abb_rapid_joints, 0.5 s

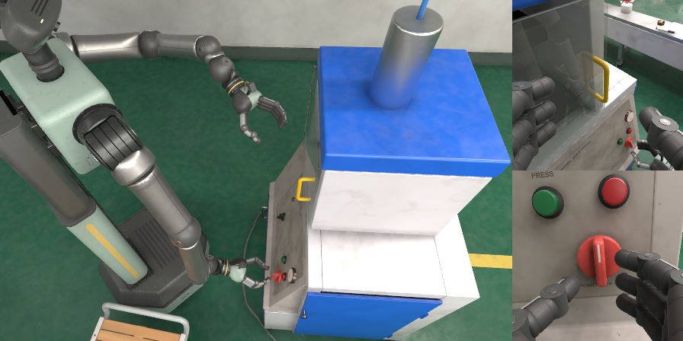R joints 9 31 -122 34 55 -66 -140, 286 -560 559, 67 -67 -32, -71 -71 -1, 32, tips 0 -25 145, 23 24 147, 0 24 147, -23 24 146. L joints 73 -8 -67 81 -46 -9 155, 461 -385 1151, 0 -91 -41, -100 4 -9, 76, tips 0 47 145, 23 -46 147, 0 -46 147, -23 -46 147. Torso joints 760. Camera -10 -895 1971, 35 43 -83, 75 -66 -2
T_ROB_R: MoveAbsJ [9.0,31.4,-121.8,33.8,55.0,-65.6,-139.6], vmax, fine, tool0;
T_ROB_R: g_MoveTo 31.6;
T_ROB_R: Set_thumb [0.0,-25.4,145.0];
T_ROB_R: Set_index [23.0,23.9,146.6];
T_ROB_R: Set_middle [0.0,23.9,146.7];
T_ROB_R: Set_ring [-23.0,23.8,146.3];
T_ROB_L: MoveAbsJ [72.7,-7.9,-66.6,81.3,-46.0,-8.6,155.1], vmax, fine, tool0;
T_ROB_L: g_MoveTo 75.8;
T_ROB_L: Set_thumb [0.0,47.5,144.9];
T_ROB_L: Set_index [23.0,-46.3,146.6];
T_ROB_L: Set_middle [0.0,-46.1,146.6];
T_ROB_L: Set_ring [-23.0,-46.1,146.6];
Set_torso [759.7];

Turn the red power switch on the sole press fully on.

T_ROB_R: MoveAbsJ [9.4,32.0,-121.2,33.8,54.1,-64.7,-139.1], vmax, fine, tool0;
T_ROB_R: g_MoveTo 31.5;
T_ROB_R: Set_thumb [0.0,-25.8,145.2];
T_ROB_R: Set_index [23.0,23.8,146.2];
T_ROB_R: Set_middle [0.0,23.8,146.3];
T_ROB_R: Set_ring [-23.0,24.4,146.4];
T_ROB_L: MoveAbsJ [72.6,-7.9,-66.6,81.3,-46.0,-8.7,155.1], vmax, fine, tool0;
T_ROB_L: g_MoveTo 76.4;
T_ROB_L: Set_thumb [0.0,48.1,144.7];
T_ROB_L: Set_index [23.0,-46.6,146.6];
T_ROB_L: Set_middle [0.0,-46.6,146.6];
T_ROB_L: Set_ring [-23.0,-46.6,146.6];
